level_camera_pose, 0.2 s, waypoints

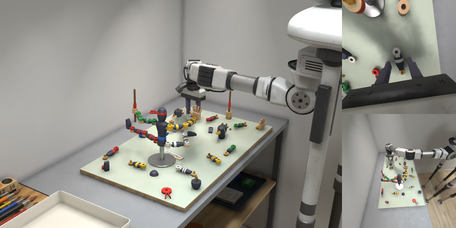R 112 812 1967, 0 100 -1, -75 1 66, 44. Base. Camera 866, 0 38 92, 100 -1 0
R528703742500600499425501566044 B500500500

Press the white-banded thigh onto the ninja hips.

R528706742
